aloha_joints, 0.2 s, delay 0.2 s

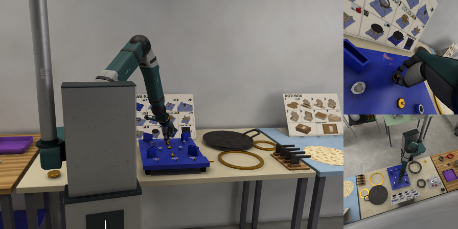R joints 50 44 116 -17 0, 415 -397 882, 0 0 -100, 64 -76 0, 1, tips 11 35 125, 22 55 126, 6 45 71. Torso joints 708. Base. Camera -1115 63 1464, 92 -29 -26, -29 -96 3
[0.870, 0.766, 2.026, -0.294, 0.002, 0.01, 0.011, 0.035, 0.125, 0.022, 0.055, 0.126, 0.006, 0.045, 0.071, 0.708, 0.000, 0.000, 0.000]

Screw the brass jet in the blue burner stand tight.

[0.871, 0.766, 2.025, -0.294, 0.001, 0.00, 0.021, 0.051, 0.118, 0.020, 0.042, 0.120, 0.006, 0.045, 0.070, 0.708, 0.000, 0.000, 0.000]
